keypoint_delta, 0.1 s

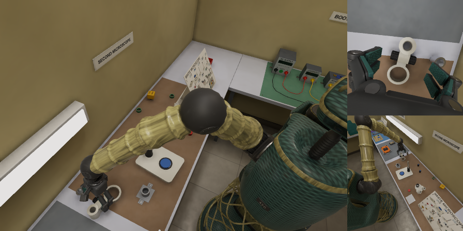R -264 924 363, -8 99 -11, -82 -1 58, 108. Base. Camera 1020, 5 72 69, 100 -7 0

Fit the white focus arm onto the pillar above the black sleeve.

R501506500503501497496501503 B500500500
